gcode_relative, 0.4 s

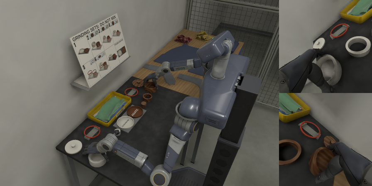R 561 -370 35, -1 -1 -100, 100 0 -1, 96, tips 15 -12 123, 20 105 124, 4 103 125, -13 99 122, -28 97 106. L 521 380 34, 0 0 -100, -100 1 0, 96, tips 15 23 117, 21 -117 118, 4 -118 119, -13 -118 115, -28 -115 94. Base. Camera -92 982 1170, 38 -68 -63, -87 -49 1

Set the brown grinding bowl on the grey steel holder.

T1 G91 G1 X0.0 Y0.0 Z0.0 A0.0 B0.0 C0.0 S86.2
T1 M100 (ring) 0.7 -1.1 0.5
T2 G91 G1 X0.6 Y0.3 Z-1.8
T2 M100 (thumb) 0.1 -4.5 3.2
T2 M100 (index) 0.0 6.0 4.0
T2 M100 (middle) 0.0 5.6 3.0
T2 M100 (ring) 0.1 5.3 4.4
T2 M100 (little) 0.0 5.1 3.9
